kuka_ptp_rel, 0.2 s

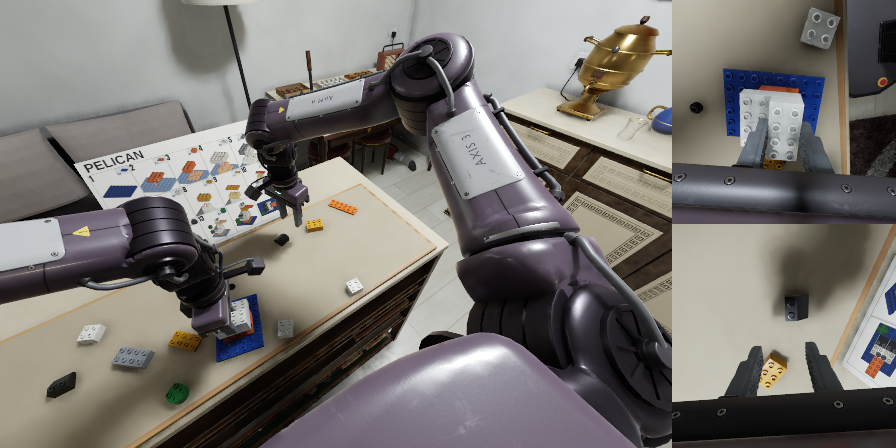R joints 114 25 -131 77 -65 27 -151, 585 -209 93, 0 0 -100, 93 36 0, 44. L joints 114 14 -116 110 -63 15 -101, 406 21 83, 0 0 -100, -97 26 0, 31. Torso joints 710. Base. Camera 123 -46 581, 56 -38 -73, -56 -83 0

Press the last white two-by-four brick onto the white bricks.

L: PTP_REL {A1 -0.06, A2 -0.13, A3 0.00, A4 -0.14, A5 -0.02, A6 0.07, A7 -0.09}
L: GRIP(70.6)
